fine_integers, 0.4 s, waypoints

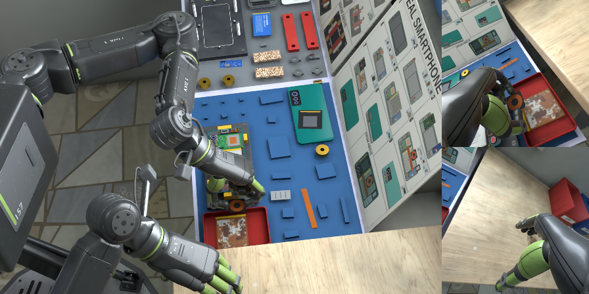R 491 -155 175, 0 0 -100, 100 0 0, 96, tips 15 -12 123, 21 106 124, 4 106 125, -13 107 122, -28 104 102. L 497 76 44, 5 -26 -96, -97 -26 1, 16, tips 17 -25 106, 17 -68 108, 6 -44 68, -10 -41 60, -21 -40 54. Base. Camera 740 -680 1264, -20 58 -79, 97 20 -9
49129,-15533,17453,22217,22197,-36,9600,1494,-1203,12306,2112,10564,12424,394,10632,12533,-1255,10668,12163,-2815,10436,10223,49724,7556,4353,23446,-17932,3022,1584,1729,-2513,10616,1702,-6838,10802,645,-4356,6769,-1021,-4142,5975,-2119,-4017,5443,0,0,0

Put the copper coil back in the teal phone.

49125,-15483,17462,22199,22181,-50,9600,1492,-1200,12307,2112,10562,12425,393,10631,12533,-1256,10666,12164,-2816,10434,10224,47479,16258,4197,23393,-18065,2938,1359,1741,-2674,10496,1732,-6546,10712,646,-4356,6778,-1039,-4157,5954,-2064,-4007,5465,4,16,0
